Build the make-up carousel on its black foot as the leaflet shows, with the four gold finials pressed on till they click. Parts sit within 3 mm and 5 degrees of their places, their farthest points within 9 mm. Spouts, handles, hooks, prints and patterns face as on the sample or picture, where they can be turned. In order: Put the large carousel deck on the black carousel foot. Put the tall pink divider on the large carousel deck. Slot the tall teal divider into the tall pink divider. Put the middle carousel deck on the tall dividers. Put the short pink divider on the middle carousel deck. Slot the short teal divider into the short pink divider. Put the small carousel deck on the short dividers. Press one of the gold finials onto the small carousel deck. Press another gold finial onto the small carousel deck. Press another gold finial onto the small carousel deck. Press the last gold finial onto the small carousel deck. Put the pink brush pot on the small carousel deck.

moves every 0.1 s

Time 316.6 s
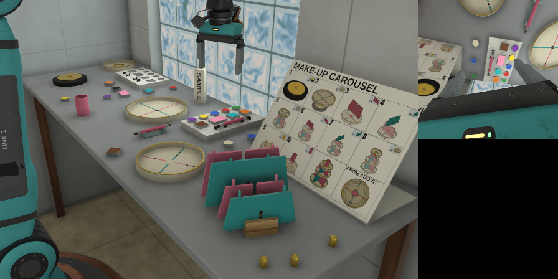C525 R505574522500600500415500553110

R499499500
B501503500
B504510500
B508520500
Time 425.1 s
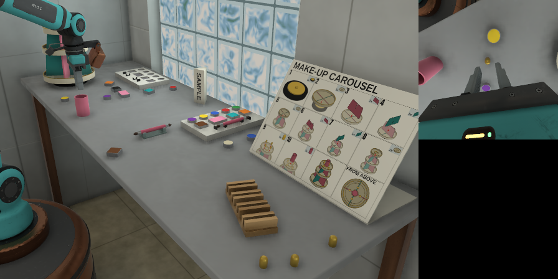C525 R375615606499600501453499588031

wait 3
R500499499
hold
R500500499
hold
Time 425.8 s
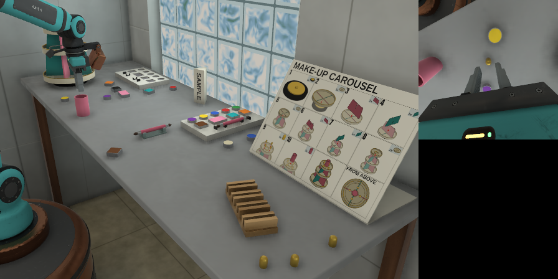C525 R375616606500600501453499588031

hold
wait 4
R499505499499500500500
R499512499
R499519499
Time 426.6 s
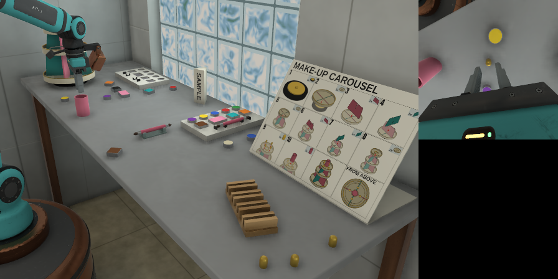C525 R375618606500600500453500588031

R499521500
R499519500
R499517499
R500511499
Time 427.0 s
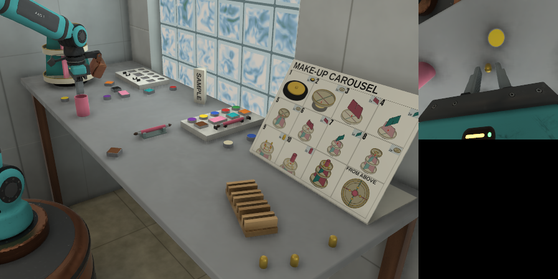C525 R374625606500600500453500588031

hold
hold
hold
R500499499500500500469
hold
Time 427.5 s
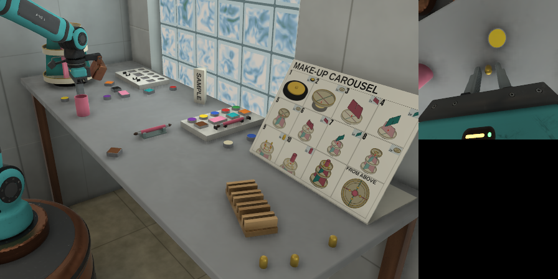C525 R375626606500600500453500588031

hold
hold
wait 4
R500488499
R500477500
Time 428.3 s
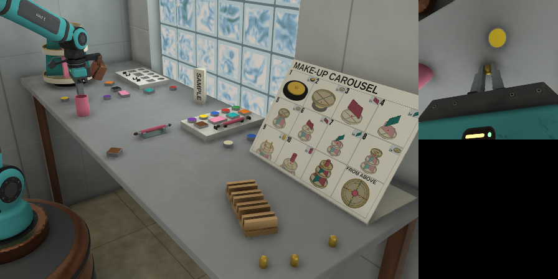C525 R375626606500600499453500588014

R500463505
R499455513500501500500
R499446527500503500500
R499440539500504500500
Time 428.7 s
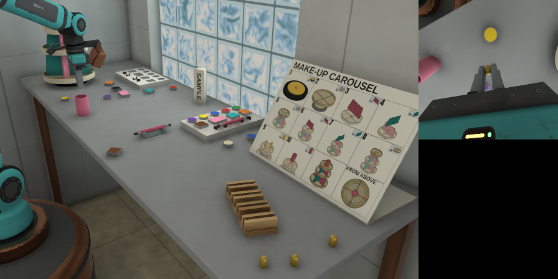C525 R375612610500600500454500589014

R498437549500505500500
R497437553500506500500
R495436555500507500500
R494436554500507500500
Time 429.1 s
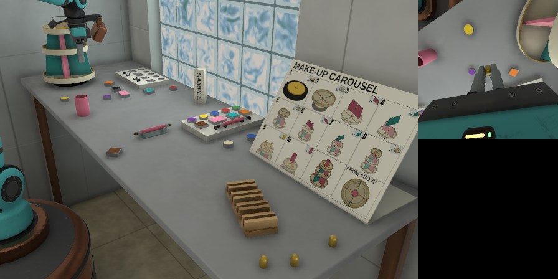C525 R374594625500600499459501591014

R490435553500508500500
R486436552501509501500
R480442555501511501500
R475450558501512501500
